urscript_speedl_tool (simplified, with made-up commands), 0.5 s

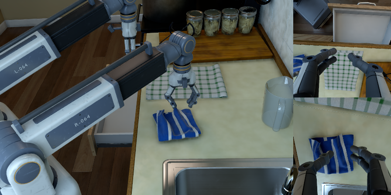R 82 712 871, 1 100 0, 99 -1 15, 39, tips 0 -29 146, 12 27 146, -12 28 146. L -100 625 1099, 0 100 -1, 4 1 100, 26, tips 0 23 145, 12 -21 147, -12 -21 146. Camera 1693, -4 61 79, 100 7 0

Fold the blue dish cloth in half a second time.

right: speedl(in_tool([0.000, -0.100, 0.035, 0.00, 0.00, -0.02]), a=5)
right: rq_move(173)
right: set_thumb([0.000, 0.000, 0.000])
right: set_index([0.000, 0.000, 0.000])
right: set_middle([0.000, 0.000, 0.000])
left: speedl(in_tool([0.000, 0.000, 0.000, 0.00, 0.00, 0.00]), a=5)
left: rq_move(202)
left: set_thumb([0.000, 0.000, 0.000])
left: set_index([0.000, 0.000, 0.000])
left: set_middle([0.000, 0.000, 0.000])
